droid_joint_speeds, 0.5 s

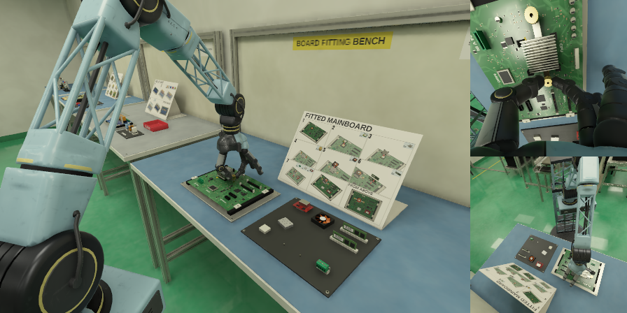R joints -2 34 -12 101 9 46 33, 730 -76 53, 0 0 -100, 69 -73 0, 10, tips 0 -19 175, 30 103 172, 0 14 177, -30 103 172. Torso joints 447. Base. Camera -105 -378 527, 86 30 -41, 31 -95 -5

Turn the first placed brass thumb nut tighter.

[-0.04, 0.01, -0.05, 0.00, 0.05, 0.00, 0.20, 1.00, 0.000, -0.023, 0.016, 0.000, -0.008, 0.003, 0.000, 0.033, 0.027, 0.000, -0.008, 0.003, 0.000, 0.000, 0.000, 0.000]
